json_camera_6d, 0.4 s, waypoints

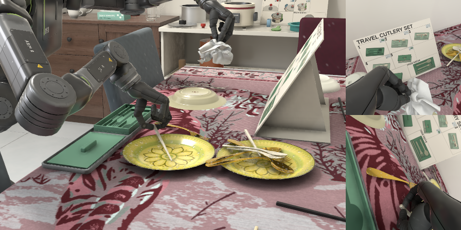R -45 44 1211, 7 100 7, 97 -8 21, 0, tips 17 37 105, 19 53 108, 7 45 63, -11 42 56, -22 42 51. L 146 -235 1453, -13 99 -9, -94 -10 32, 0, tips 15 -41 125, 24 -50 126, 3 -46 125, -10 -43 56, -22 -42 51. Base. Camera 1197, -1 -95 -32
{"right": {"position": [-0.045, 0.044, 1.211], "rotation": [-0.212, -0.053, 0.976, 0.975, -0.082, 0.207], "gripper": 0.000, "thumb": [0.017, 0.037, 0.105], "index": [0.019, 0.053, 0.108], "middle": [0.007, 0.045, 0.063], "ring": [-0.011, 0.042, 0.056], "little": [-0.022, 0.042, 0.051]}, "left": {"position": [0.146, -0.235, 1.453], "rotation": [-0.304, -0.129, -0.944, -0.944, -0.097, 0.317], "gripper": 0.000, "thumb": [0.015, -0.041, 0.125], "index": [0.024, -0.050, 0.126], "middle": [0.003, -0.046, 0.125], "ring": [-0.010, -0.043, 0.056], "little": [-0.022, -0.042, 0.051]}, "base": [0.000, 0.000, 0.000]}

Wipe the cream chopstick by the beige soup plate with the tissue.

{"right": {"position": [-0.046, 0.014, 1.206], "rotation": [-0.226, -0.137, 0.964, 0.973, -0.080, 0.217], "gripper": 0.000, "thumb": [0.018, 0.043, 0.103], "index": [0.020, 0.047, 0.105], "middle": [0.007, 0.045, 0.063], "ring": [-0.010, 0.042, 0.056], "little": [-0.022, 0.042, 0.051]}, "left": {"position": [0.146, -0.235, 1.453], "rotation": [-0.304, -0.129, -0.944, -0.944, -0.097, 0.317], "gripper": 0.000, "thumb": [0.017, -0.060, 0.117], "index": [0.021, -0.041, 0.122], "middle": [0.005, -0.039, 0.121], "ring": [-0.010, -0.042, 0.056], "little": [-0.021, -0.042, 0.050]}, "base": [0.000, -0.001, 0.000]}
